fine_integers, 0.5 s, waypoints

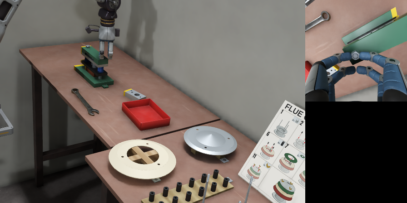R 858 51 978, 0 0 -100, 45 89 0, 14, tips 18 -16 131, 18 14 131, -18 8 129, -18 -9 129. Camera 25 -1435 1650, 54 71 -45, 83 -55 10
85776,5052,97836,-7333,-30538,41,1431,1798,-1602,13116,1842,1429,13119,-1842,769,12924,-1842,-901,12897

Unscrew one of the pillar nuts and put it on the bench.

85673,6983,97784,9789,-29855,-71,58,1798,-1002,12816,1842,747,12840,-1842,551,12747,-1842,-652,12762
